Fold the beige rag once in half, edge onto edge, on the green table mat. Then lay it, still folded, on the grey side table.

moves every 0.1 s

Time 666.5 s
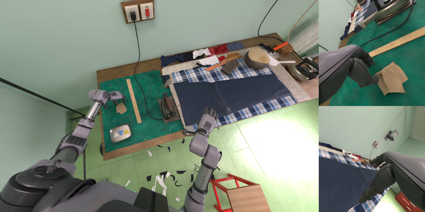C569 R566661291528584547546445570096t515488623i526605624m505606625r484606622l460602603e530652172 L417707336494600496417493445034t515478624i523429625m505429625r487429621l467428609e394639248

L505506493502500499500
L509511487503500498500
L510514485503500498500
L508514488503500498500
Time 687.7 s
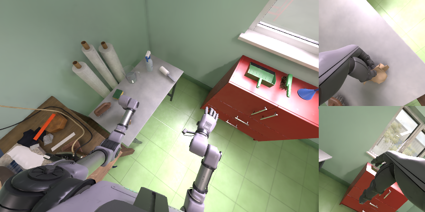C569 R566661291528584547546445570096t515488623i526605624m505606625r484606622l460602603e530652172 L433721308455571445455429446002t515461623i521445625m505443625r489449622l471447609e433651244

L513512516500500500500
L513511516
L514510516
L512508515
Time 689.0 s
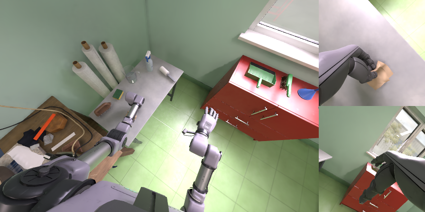C569 R566661291528584547546445570096t515488623i526605624m505606625r484606622l460602603e530652172 L440726316455571445455429446009t515465624i521441626m505442624r488444622l470442610e442646257

L505497506m500483501r499486499
L507496507i501488500m500484502r499491499l498491499
L508495508i501490500m500482501r499493500l499495500
L508493508500500500500i501492500m500482501
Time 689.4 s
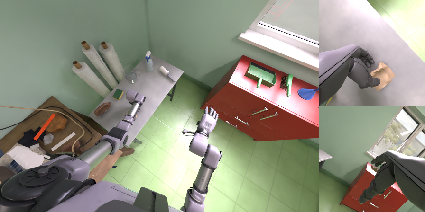C569 R566661291528584547546445570096t515488623i526605624m505606625r484606622l460602603e530652172 L442724320455571445455429445047t515485625i523421625m505425625r487423622l465422610e444645260

L505489507501500500500m500485500
L501483506502500498500i500501500
L497478505504500497500i500503500m500504500
L495473506506500496500m500509500
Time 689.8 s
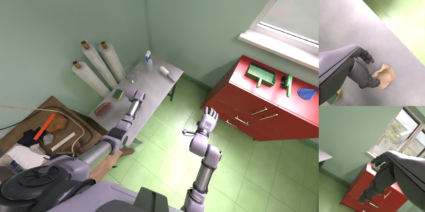C569 R566661291528584547546445570096t515488623i526605624m505606625r484606622l460602603e530652172 L443717322457574448453433443055t515486625i524419625m505412625r486421622l465420610e442646258

L493467506507500494500i500502500
L492463506508500492500m500505500
L489458507510500491500
L489459506510500492500
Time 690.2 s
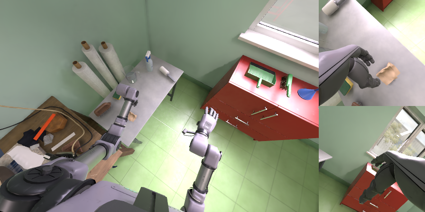C569 R566661291528584547546445570096t515488623i526605624m505606625r484606622l460602603e530652172 L440701326466585459446447435050t515486625i523421625m505421625r486421622l465420610e432649252

L493474503506500495500
L498491501
hold
hold
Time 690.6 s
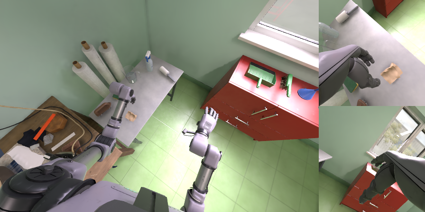C569 R566661291528584547546445570096t515488623i526605624m505606625r484606622l460602603e530652172 L439694327470588464444453432050t515486625i523421625m505421625r486421622l465420610e427649250

hold
hold
hold
hold
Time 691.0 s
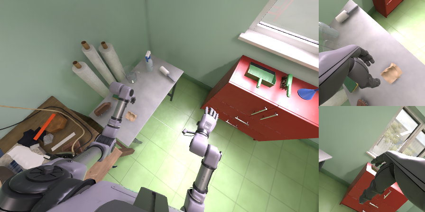C569 R566661291528584547546445570096t515488623i526605624m505606625r484606622l460602603e530652172 L439694327470588464444453432050t515486625i523421625m505421625r486421622l465420610e427649250

hold
hold
hold
hold
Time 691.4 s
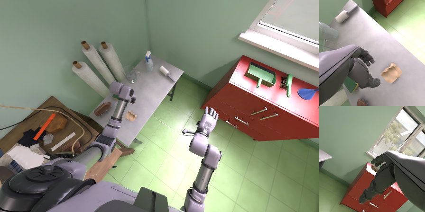C569 R566661291528584547546445570096t515488623i526605624m505606625r484606622l460602603e530652172 L439694327470588464444453432050t515486625i523421625m505421625r486421622l465420610e427649250

done
